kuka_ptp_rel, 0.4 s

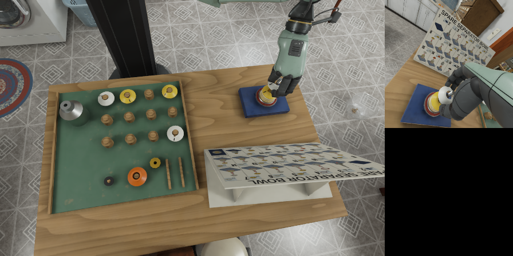R joints -62 41 65 -36 -97 72, 496 544 139, -1 0 -100, 96 -29 -1, 49, tips 20 22 148, 31 89 149, 8 91 149, -13 52 67. Torso joints 737. Base. Camera 821 172 707, -34 11 -94, 15 99 6

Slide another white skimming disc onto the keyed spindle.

PTP_REL {A1 0.04, A2 -0.27, A3 -0.74, A4 0.08, A5 0.84, A6 0.57}
GRIP(34.8)
